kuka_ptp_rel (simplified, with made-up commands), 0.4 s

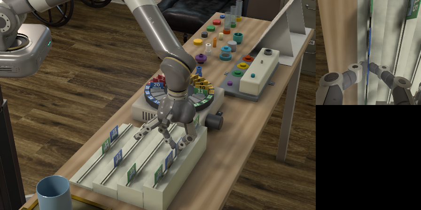R joints -2 61 -43 81 -116 -67 -12, 646 -270 152, 0 0 -100, -93 37 0, 0, tips 0 -12 176, 30 121 160, 0 9 178, -30 121 160. Torso joints 940. Base. Camera 678 -1537 1104, -6 84 -54, 100 7 0

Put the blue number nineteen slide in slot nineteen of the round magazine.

PTP_REL {A1 -4.17, A2 -3.73, A3 -1.63, A4 4.64, A5 -0.58, A6 0.10, A7 3.30}
GRIP(0.1)
SET_thumb({thumb_x 0.0, thumb_y 2.0, thumb_z -0.5})
SET_index({index_x 0.0, index_y -8.4, index_z 6.4})
SET_middle({middle_x 0.0, middle_y -3.1, middle_z -0.2})
SET_ring({ring_x 0.0, ring_y -10.8, ring_z 7.2})
